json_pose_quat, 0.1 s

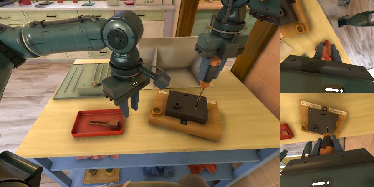R 504 -53 226, 0 0 -100, 46 -89 0, 33. L 337 140 172, 1 0 -100, -91 41 -1, 25. Base. Head 19 42. Camera 107 28 461, 70 25 -67, 33 -94 0
{"right": {"position": [0.504, -0.053, 0.226], "rotation": [0.002, 0.972, 0.236, -0.001], "gripper": 0.033}, "left": {"position": [0.337, 0.140, 0.172], "rotation": [0.004, -0.544, 0.839, -0.003], "gripper": 0.025}, "base": [0.000, 0.000, 0.000], "head": [0.340, 0.733]}

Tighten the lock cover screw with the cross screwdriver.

{"right": {"position": [0.505, -0.055, 0.219], "rotation": [0.001, 1.000, 0.028, -0.002], "gripper": 0.000}, "left": {"position": [0.338, 0.140, 0.172], "rotation": [0.003, -0.544, 0.839, -0.002]}, "head": [0.338, 0.732]}
